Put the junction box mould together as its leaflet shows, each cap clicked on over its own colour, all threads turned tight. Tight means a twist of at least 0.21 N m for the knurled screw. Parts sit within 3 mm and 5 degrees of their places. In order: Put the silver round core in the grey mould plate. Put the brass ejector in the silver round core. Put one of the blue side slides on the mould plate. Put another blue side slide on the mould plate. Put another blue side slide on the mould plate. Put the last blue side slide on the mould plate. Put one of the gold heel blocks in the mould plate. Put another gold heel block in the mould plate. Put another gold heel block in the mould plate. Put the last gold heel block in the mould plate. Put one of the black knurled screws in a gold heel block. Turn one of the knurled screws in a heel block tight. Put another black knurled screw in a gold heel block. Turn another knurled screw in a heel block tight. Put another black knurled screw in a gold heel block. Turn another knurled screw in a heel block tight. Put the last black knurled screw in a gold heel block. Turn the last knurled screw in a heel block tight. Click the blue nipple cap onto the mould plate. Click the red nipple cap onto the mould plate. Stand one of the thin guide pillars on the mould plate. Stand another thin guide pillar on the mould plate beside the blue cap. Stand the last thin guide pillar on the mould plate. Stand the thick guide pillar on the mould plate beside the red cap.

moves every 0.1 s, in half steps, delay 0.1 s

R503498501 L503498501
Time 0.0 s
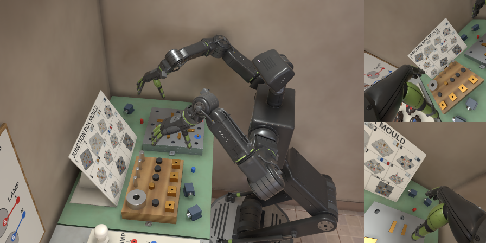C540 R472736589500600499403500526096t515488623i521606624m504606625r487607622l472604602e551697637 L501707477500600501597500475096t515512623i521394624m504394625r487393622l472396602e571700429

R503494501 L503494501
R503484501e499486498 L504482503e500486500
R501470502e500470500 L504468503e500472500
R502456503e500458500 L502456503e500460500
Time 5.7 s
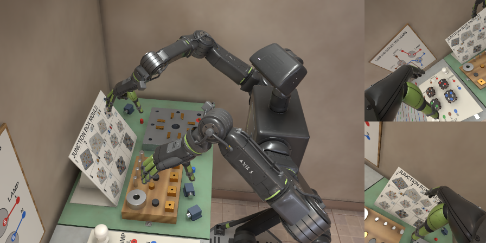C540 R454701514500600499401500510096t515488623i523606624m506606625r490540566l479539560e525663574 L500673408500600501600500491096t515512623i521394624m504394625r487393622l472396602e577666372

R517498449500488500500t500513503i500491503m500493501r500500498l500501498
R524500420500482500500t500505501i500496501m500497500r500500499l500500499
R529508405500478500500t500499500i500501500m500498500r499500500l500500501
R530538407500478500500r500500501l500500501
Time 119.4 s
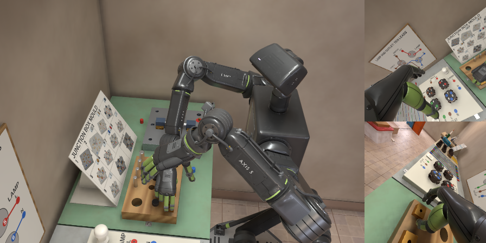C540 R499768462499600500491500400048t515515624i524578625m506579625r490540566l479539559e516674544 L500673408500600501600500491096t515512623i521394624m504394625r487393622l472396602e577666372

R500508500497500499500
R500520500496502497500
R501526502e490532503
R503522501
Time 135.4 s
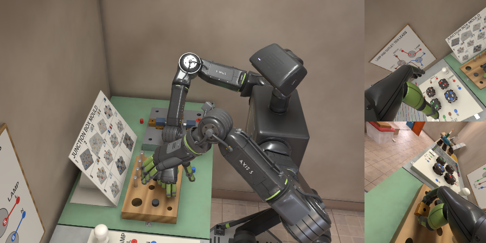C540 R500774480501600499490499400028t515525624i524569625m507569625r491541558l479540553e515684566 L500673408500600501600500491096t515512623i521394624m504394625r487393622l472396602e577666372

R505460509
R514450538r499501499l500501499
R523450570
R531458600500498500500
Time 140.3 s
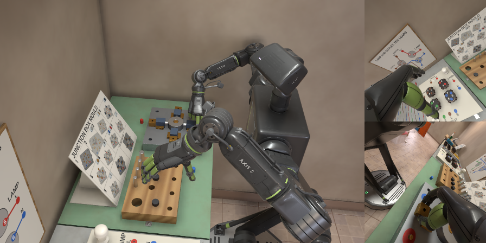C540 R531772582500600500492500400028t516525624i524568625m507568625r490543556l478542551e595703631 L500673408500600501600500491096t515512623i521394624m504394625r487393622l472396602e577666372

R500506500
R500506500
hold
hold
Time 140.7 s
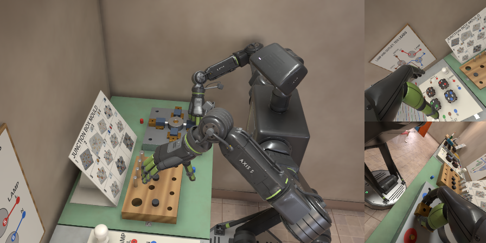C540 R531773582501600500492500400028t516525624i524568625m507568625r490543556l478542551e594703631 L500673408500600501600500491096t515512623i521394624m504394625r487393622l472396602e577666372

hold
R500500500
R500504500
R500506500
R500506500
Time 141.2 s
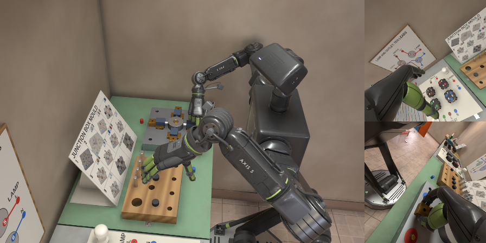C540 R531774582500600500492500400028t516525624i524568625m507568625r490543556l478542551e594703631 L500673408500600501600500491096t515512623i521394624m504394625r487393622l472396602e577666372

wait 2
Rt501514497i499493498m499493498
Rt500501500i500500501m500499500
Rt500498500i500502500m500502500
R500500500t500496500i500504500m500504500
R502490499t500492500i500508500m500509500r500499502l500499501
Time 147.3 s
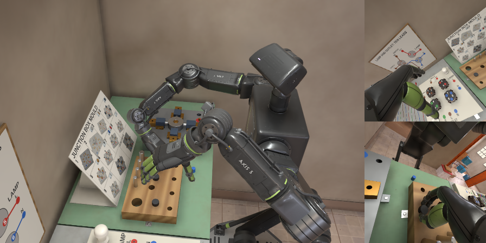C540 R485775524500600500582500442020t515531624i524566625m506567625r490540563l479539556e516704579 L500673408500600501600500491096t515512623i521394624m504394625r487393622l472396602e577666372

Ri499493498r500500497l500500498
Rr500500497l500500498
R504494503t500513496l500500498
R504480503r500501497l500501498
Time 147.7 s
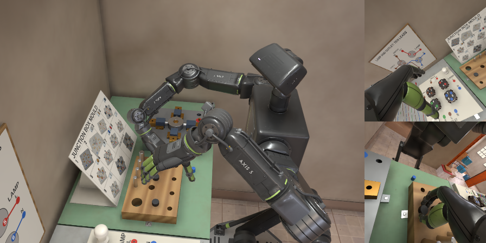C540 R485775524500600500582500442021t515530624i524565625m506566625r491540559l479540554e516703580 L500673408500600501600500491096t515512623i521394624m504394625r487393622l472396602e577666372

R503466501
R503458501
R504458503r499501499l500501499
R501456502t501516495i499493498m500492497
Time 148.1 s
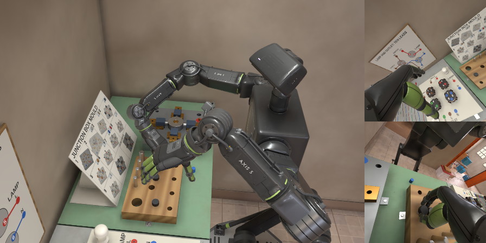C540 R485767523500600500582500442021t515530624i524565625m506566625r490541557l478541552e517699581 L500673408500600501600500491096t515512623i521394624m504394625r487393622l472396602e577666372

R501452502t501518495i499492498m500491497r499501499l500501499
R504438503t502520493i499491497m500489496r500501499e504462503
R507426512502496499500
R512436546502484499500t501520493i498490497r500501499
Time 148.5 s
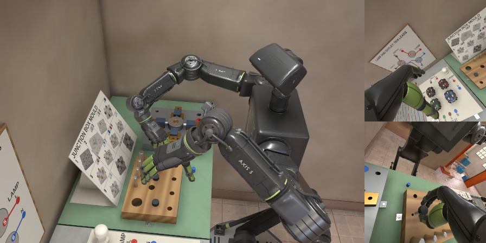C540 R485757524500600500582500443020t515531624i524565625m506566625r490542556l478542551e517694582 L500673408500600501600500491096t515512623i521394624m504394625r487393622l472396602e577666372

R519458583500472500500
R525480610500466500500
R526490621500462500500
R527496622500460500500
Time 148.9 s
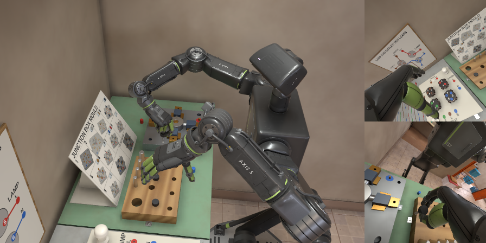C540 R490749545500600500593500464020t515531624i523565625m506566625r490543556l478542551e524689593 L500673408500600501600500491096t515512623i521394624m504394625r487393622l472396602e577666372

R527496622502458499500
R529498621502458499500e538486547
R529498621502460499500e543474544
R527500622502460499500e543474540
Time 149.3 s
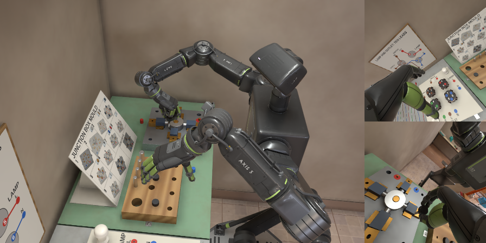C540 R495749568500600500599500490020t515531624i523565625m506566625r490543556l478542551e530688602 L500673408500600501600500491096t515512623i521394624m504394625r487393622l472396602e577666372

R527502622502458499500e545480539
R527502622502458499500e548486540
R527504622502460499500e551498542
R525504610502464499500e548502537
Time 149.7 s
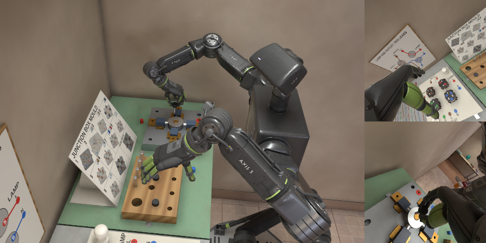C540 R501749597500600500597500524020t514531624i523565625m506566625r490543556l478542551e544683613 L500673408500600501600500491096t515512623i521394624m504394625r487393622l472396602e577666372

R522504593502470499500
R515510567500476500500
R509516545500484500500
R507518524503492501500
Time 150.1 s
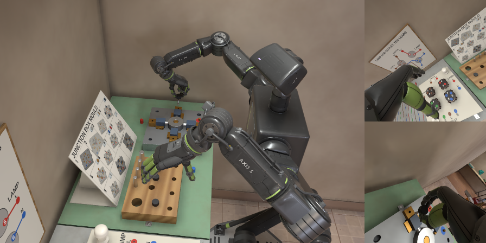C540 R505752612500600499591500540020t514531624i523565625m506566625r490543556l478542551e551685619 L500673408500600501600500491096t515512623i521394624m504394625r487393622l472396602e577666372

R503516510503496501500
R502512503
R503508501
hold
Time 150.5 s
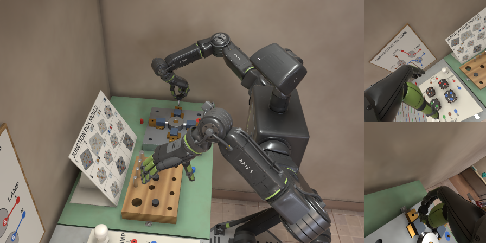C540 R505755613500600501591500542020t514531624i523565625m506566625r490543556l478542551e551686619 L500673408500600501600500491096t515512623i521394624m504394625r487393622l472396602e577666372

hold
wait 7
R502498499
Rm499488495
hold
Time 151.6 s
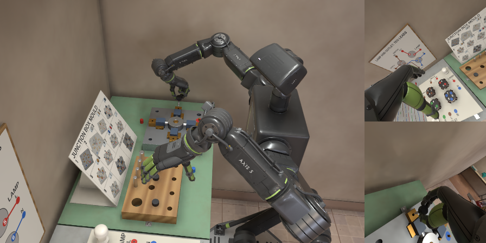C540 R505755613500600501591500542020t514531624i523565625m506566625r490543556l478542551e551686619 L500673408500600501600500491096t515512623i521394624m504394625r487393622l472396602e577666372

hold
R501504497499500498500
R498512497500500496500
R499512498
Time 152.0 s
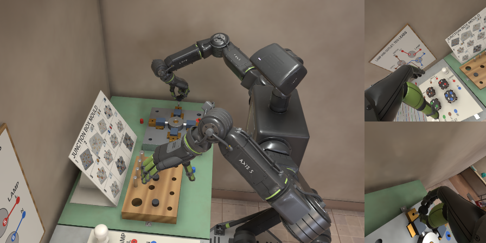C540 R505757613501600500591499542020t514531624i523565625m505566625r490543556l478542551e549687618 L500673408500600501600500491096t515512623i521394624m504394625r487393622l472396602e577666372

R499508498501500497500
R500502500
hold
hold
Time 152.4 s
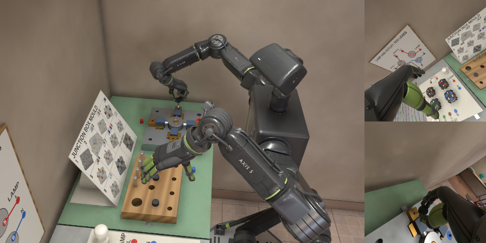C540 R504758613503600501591497542020t514531624i523565625m505566625r490543556l478542551e548687617 L500673408500600501600500491096t515512623i521394624m504394625r487393622l472396602e577666372

hold
hold
R503498501
R502498503
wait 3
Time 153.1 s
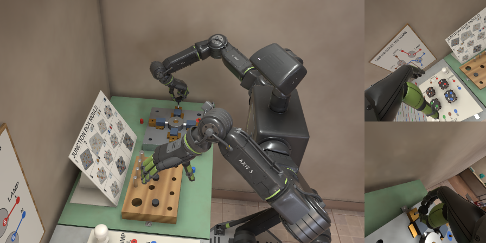C540 R504758613503600501591497542020t514531624i523565625m505566625r490543556l478542551e548687618 L500673408500600501600500491096t515512623i521394624m504394625r487393622l472396602e577666372

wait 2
R502500499501500502500
R503502498
R504504500
R503504501
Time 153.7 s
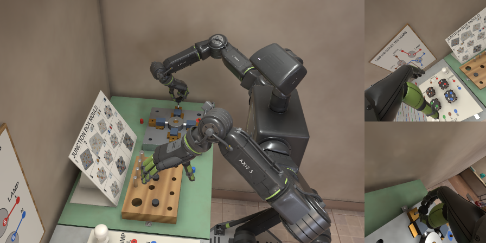C540 R504758613502600501591498542020t514531624i523565625m505566625r490543556l478542551e548687618 L500673408500600501600500491096t515512623i521394624m504394625r487393622l472396602e577666372

R500504500
R500504500
hold
hold
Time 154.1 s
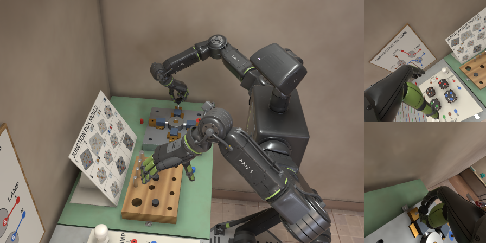C540 R504760613502600501591498542020t514531624i523565625m505566625r490543556l478542551e548688618 L500673408500600501600500491096t515512623i521394624m504394625r487393622l472396602e577666372

hold
R503512501
R503526501
R502532499
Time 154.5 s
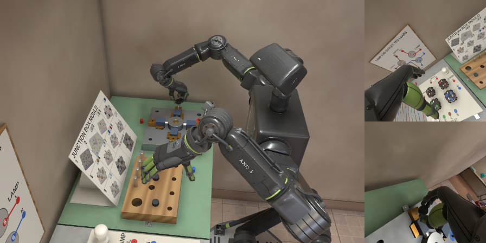C540 R504762613502600501591498542020t515531624i523565625m505566625r490543556l478542551e548689618 L500673408500600501600500491096t515512623i521394624m504394625r487393622l472396602e577666372

R502530499t500519494m501488495
R502524499
R503516501
hold
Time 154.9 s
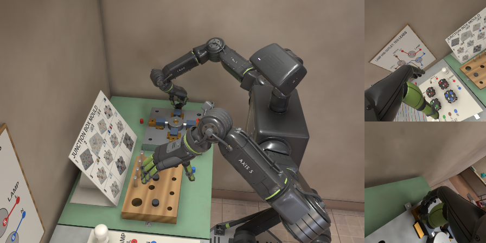C540 R504769613502600501591497542020t513530624i523564625m507566624r490543556l478542551e546692617 L500673408500600501600500491096t515512623i521394624m504394625r487393622l472396602e577666372

hold
hold
Rt502520494
R502500499500504500500
R502500499500520500500
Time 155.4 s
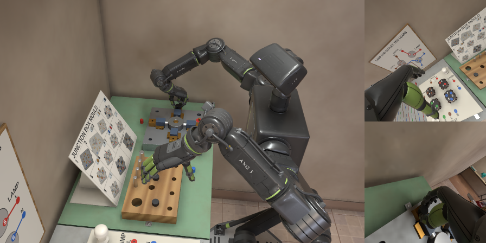C540 R504769613502600501591498542020t514530624i523565625m507566624r490543556l478542551e546692617 L500673408500600501600500491096t515512623i521394624m504394625r487393622l472396602e577666372

R502502499498540501500
R502502499498568501500e494508497
R502500499498588501500
R499500498499582498500t503520493
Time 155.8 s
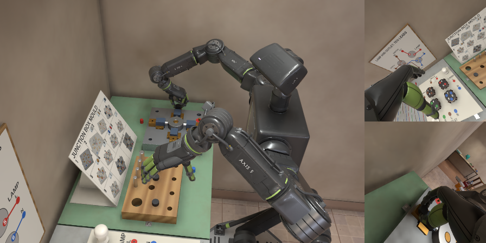C540 R505769613502600500600498505020t513530624i523565625m507566624r490543556l478542551e546693617 L500673408500600501600500491096t515512623i521394624m504394625r487393622l472396602e577666372

R499500498497564499500
R501500497498536501500
hold
hold
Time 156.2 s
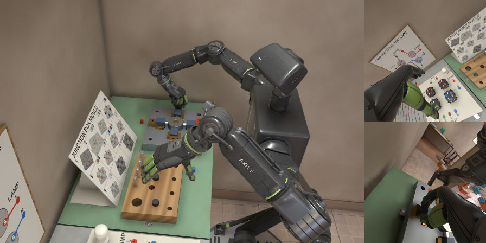C540 R505769614502600499594498467020t514531624i524565625m507566624r490543556l478542551e547695618 L500673408500600501600500491096t515512623i521394624m504394625r487393622l472396602e577666372

R501498497501500502500t502515496i499492498m499491497
R503496496502498503500t500505499i500497499m500497499
R504494495500496504500t500499500i500501500m500501500
R504492495500492504500t500497500i500503500m500503500
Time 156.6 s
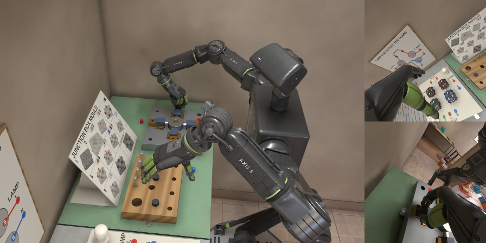C540 R505768613500600500595500468022t515529624i524566625m507567625r490543556l478542551e548695619 L500673408500600501600500491096t515512623i521394624m504394625r487393622l472396602e577666372

R503492498501482502500t499496500i499505500m500505500
R503494498500470500500t499494499i499506500m500505500r500498504l501498503
R503496498500452500500t500495500i500503501m500502501r500499504l500499503
R503498501500432500500r500498507l500498505
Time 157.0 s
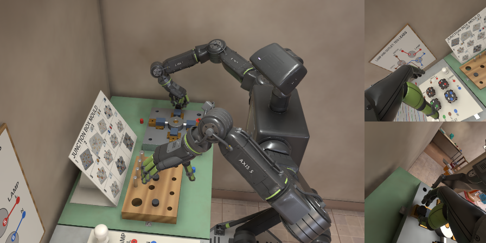C540 R505768613499600500600501491034t514523624i523572625m507572625r490541559l478541553e548694618 L500673408500600501600500491096t515512623i521394624m504394625r487393622l472396602e577666372

R503500501502414499500m499500500l500499503e497478495
R503498501503400501500r500500504
R502496499503396501500r500500502l501500502
R503498501502396499500r500500502
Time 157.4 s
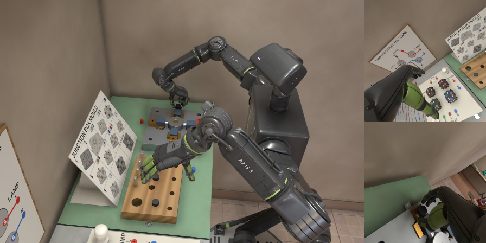C540 R505768613499600500587501550035t515521624i524571626m506572625r490540564l478540556e548690618 L500673408500600501600500491096t515512623i521394624m504394625r487393622l472396602e577666372

R503500501500396500500r500500502
R503500501500394500500i500501500l500500502
R503500501500394500500e567522533
R502500499500394500500e586542539
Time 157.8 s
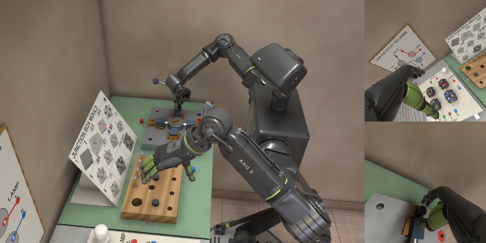C540 R505768613500600499516501599035t515521624i524572626m506572625r490540566l479539559e561691625 L500673408500600501600500491096t515512623i521394624m504394625r487393622l472396602e577666372

R501500502501396502500
R502498503501398502500
R503498501501412502500
R502498499501430502500
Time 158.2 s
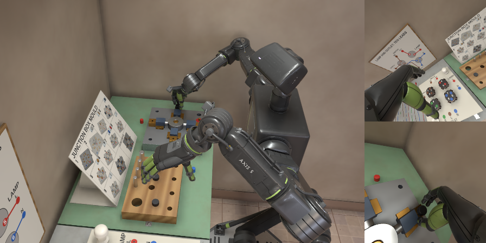C540 R505768613500600500452500588036t515521624i524572626m506572625r490540566l478539560e577696630 L500673408500600501600500491096t515512623i521394624m504394625r487393622l472396602e577666371

R500498500501460502500
R499498503
hold
hold
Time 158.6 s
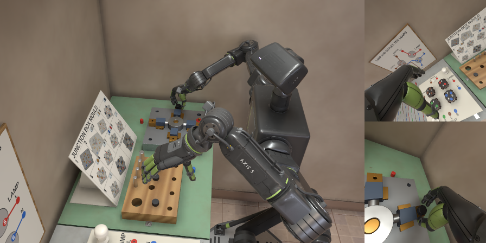C540 R505767613499600500432499573036t515521624i524572626m506572625r490540566l478539560e587700631 L500673408500600501600500491096t515512623i521394624m504394625r487393622l472396602e577666371

hold
hold
Rt500505500i500494500m500496500
R502500499499502498500
R500500500499504498500t500505500i500493499m500496500
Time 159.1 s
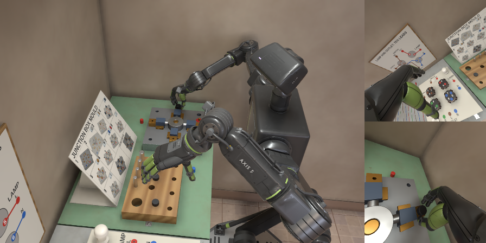C540 R505768613499600500432500574028t515525624i524568626m506569625r490540566l478539560e587700631 L500673408500600501600500491096t515512623i521394624m504394625r487393622l472396602e577666371

R500498500500508500500t500504500i500495499m500496500
R500498500501516502500t500505500i500499500m500496500e484502500
R500498500500526500500t501501500m500501500
R502498499500544500500t502509498i499495499m500498499r500500499l500500499
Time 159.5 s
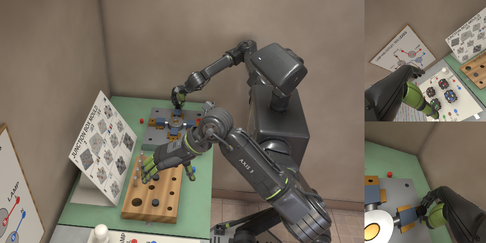C540 R505768613499600500442500581023t514528625i524566626m506566625r490540566l478539560e584700631 L500673408500600501600500491096t515512623i521394624m504394625r487393622l472396602e577666372

R500498500500564500500t503517495i498490497m500493497r500500497l501500497
R500500500500582500500
R498498501500594500500t503519494i498489497m500494498r500500497l501501497
R500498500499598498500t504521493i498488496m500493497r500500497
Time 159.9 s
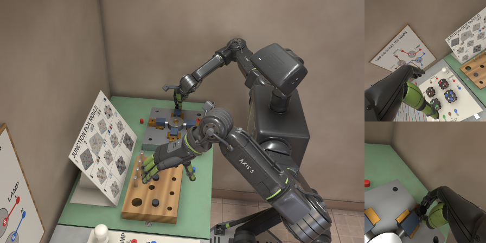C540 R505768613499600500495500600020t513529624i524565625m506564624r490540563l479540556e568697628 L500673408500600501600500491096t515512623i521394624m504394625r487393622l472396602e577666372

R501498502499600498500t504523492i498487496m500492497r500500497l500500498
R501498502500600500500t505524491r500500497l500500498
R501498502500600500500t505523492l500500498
R501498502499600498500t505522492i498488496m499493497r500501497l500501498e457490476
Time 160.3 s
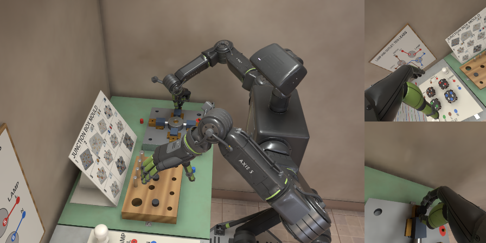C540 R505768613499600500563500577020t513530624i524565625m506564624r490540560l479540554e554698622 L500673408500600501600500491096t515512623i521394624m504394625r487393622l472396602e577666372

R501496502497600499500t505521493l500501498
R501496502498600501500t504520493m500494498r500501498l500501498
R501496502498600501500
R503496501498598501500i498488496r499501499
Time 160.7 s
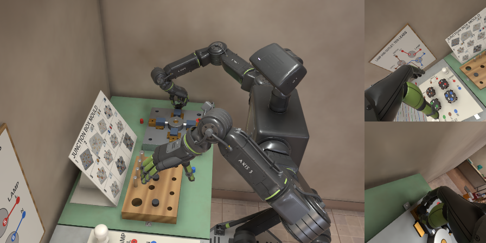C540 R505768613499600500599501514020t514529624i524565625m506564624r490541557l478542551e549698620 L500673408500600501600500491096t515512623i521394624m504394625r487393622l472396602e577666372

R503496501498598501500e509504504
R503496501498600501500
R503496501498600501500
R503496501498600501500
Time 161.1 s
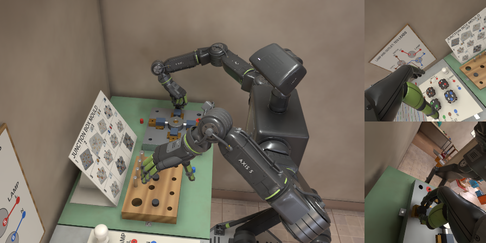C540 R505768613500600500588500452020t514529624i523565625m506563624r490542557l478542551e551699621 L500673408500600501600500491096t515512623i521394624m504394625r487393622l472396602e577666372

R503496501498600501500
R503496501498600501500
R504496500498598501500
R503496498498586501500
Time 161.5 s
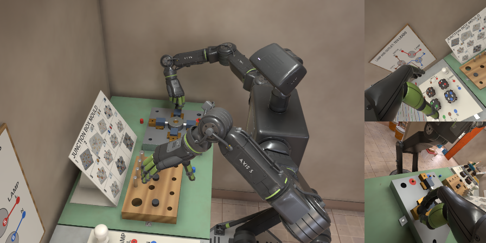C540 R505768613500600500524500403020t513529624i523565625m506564624r490542557l478542551e566702627 L500673408500600501600500491096t515512623i521394624m504394625r487393622l472396602e577666372

R503496498499568503500t505520494i499489497r500501499
R503496498499540503500
hold
R503496496
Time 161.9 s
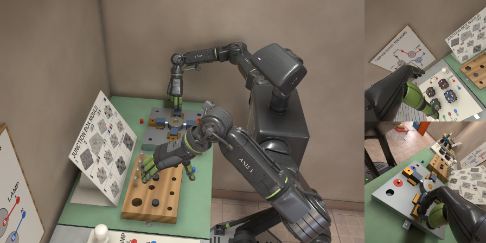C540 R505768613500600500491500400020t513529624i524564625m506564624r490543556l478542551e574702630 L500673408500600501600500491096t515512623i521394624m504394625r487393622l472396602e577666372

Rt506519494i498490497
Rt505514496i498493498m499496498
Rt501505499i499498499m500499499
R503496498500498500500t499499500i500501500m500501500
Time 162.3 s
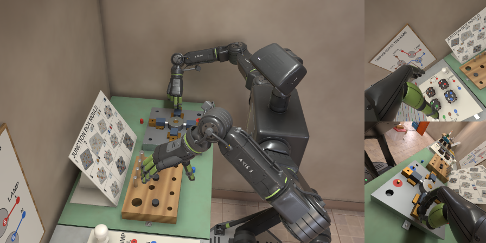C540 R505768613500600500491500400021t514528624i524565625m506564624r490543556l478542551e574702630 L500673408500600501600500491096t515512623i521394624m504394625r487393622l472396602e577666372

R503496498501494502500t499497500i501503500m501503500
R503496498501490502500t500496500i501505500m500505500
R502496499501482502500t501494500i500506500m500508501r500500503l500498504
R500498500500470500500t502496500m500505501r500499504l500499503
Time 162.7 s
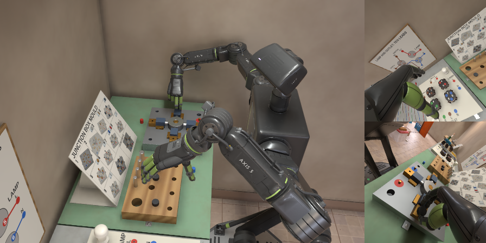C540 R505767613499600500497500400029t513524624i525569625m506568624r490543556l478542551e574702630 L500673408500600501600500491096t515512623i521394624m504394625r487393622l472396602e577666372

R500500500502450499500r500498507l501498506
R500500500503432501500t501500500r500499504l501499504
R501498497503412501500r500501503l501499504
R501498497502398499500r500500502e426492470
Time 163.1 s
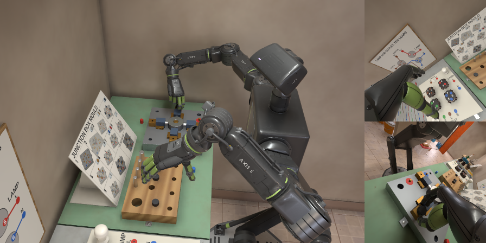C540 R505768613499600500546501411036t515521624i524572625m506572625r490541563l479539558e561702626 L500673408500600501600500491096t515512623i521394624m504394625r487393622l472396602e577666372

R502498499502390499500r500500502l500500502
R502498499502390499500
R503498501502390499500r500499501
R503498501503390501500r500499501e476478486 Le500500500
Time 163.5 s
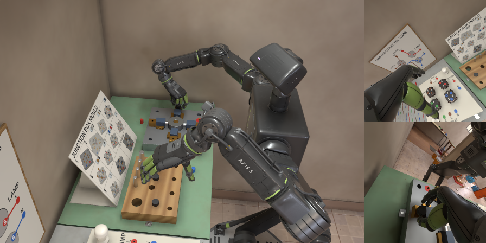C540 R505768613499600500596501473035t515522624i524572625m506572625r490541565l478539560e550700620 L499673408500600501600500491096t515512623i521394624m504394625r487393622l472396602e577666372

R503498501503390501500e488466491
R503498501502390499500
R503498501502390499500
R503498501502390499500
